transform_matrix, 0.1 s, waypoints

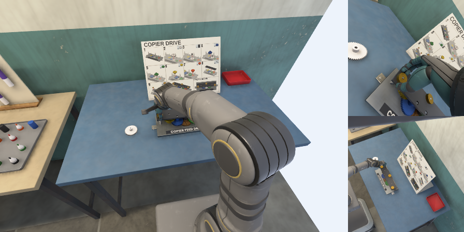R 502 133 76, -1 0 -100, 99 11 -1, 32, tips 12 17 105, 20 61 105, 6 62 106. Base. Head -9 47. Camera 18 146 574, 68 -11 -73, -16 -99 0
matrix: -0.110 0.994 -0.010 0.502 0.994 0.110 0.004 0.133 0.005 -0.010 -1.000 0.076; gripper: 0.032; thumb: 0.012 0.017 0.105; index: 0.020 0.061 0.105; middle: 0.006 0.062 0.106
base: 0.000 0.000 0.000
head: -0.161 0.814

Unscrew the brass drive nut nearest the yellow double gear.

matrix: 0.393 0.919 -0.006 0.503 0.919 -0.393 0.008 0.133 0.005 -0.009 -1.000 0.076; gripper: 0.033
head: -0.164 0.812
